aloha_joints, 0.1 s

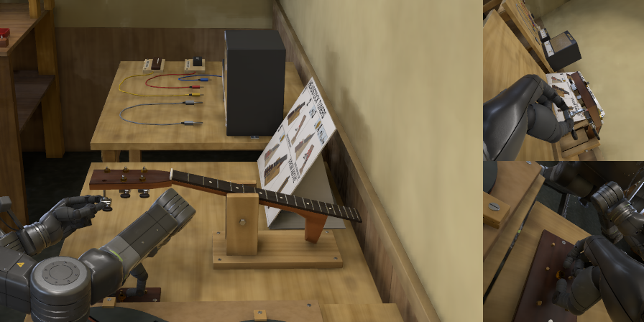R joints 89 38 -77 84 116 -105 -103, 455 -177 20, 0 0 -100, -90 43 0, 10, tips 17 29 106, 18 65 108, 6 43 74, -10 40 66, -22 39 60. L joints 33 4 -70 118 -81 -99 157, 444 17 141, 94 -23 25, -24 -97 1, 5, tips 15 -32 124, 16 -59 126, 7 -45 63, -10 -43 56, -22 -42 51. Torso joints 175. Base. Camera 295 -1468 865, 28 88 -39, 96 -30 2
[0.580, 0.070, -1.228, 2.063, -1.422, -1.726, 2.734, 0.05, 0.015, -0.032, 0.124, 0.016, -0.059, 0.126, 0.007, -0.045, 0.063, -0.010, -0.043, 0.056, -0.022, -0.042, 0.051, 1.546, 0.655, -1.348, 1.466, 2.033, -1.837, -1.797, 0.11, 0.017, 0.029, 0.106, 0.018, 0.065, 0.108, 0.006, 0.043, 0.074, -0.010, 0.040, 0.066, -0.022, 0.039, 0.060, 0.175, 0.000, 0.000, 0.000]

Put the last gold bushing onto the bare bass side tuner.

[0.583, 0.070, -1.227, 2.063, -1.425, -1.724, 2.736, 0.00, 0.017, -0.050, 0.118, 0.019, -0.041, 0.119, 0.007, -0.045, 0.063, -0.011, -0.043, 0.056, -0.022, -0.042, 0.051, 1.541, 0.656, -1.349, 1.466, 2.028, -1.832, -1.800, 0.05, 0.018, 0.033, 0.107, 0.019, 0.060, 0.108, 0.006, 0.043, 0.074, -0.010, 0.040, 0.066, -0.021, 0.040, 0.060, 0.175, 0.000, 0.000, 0.000]
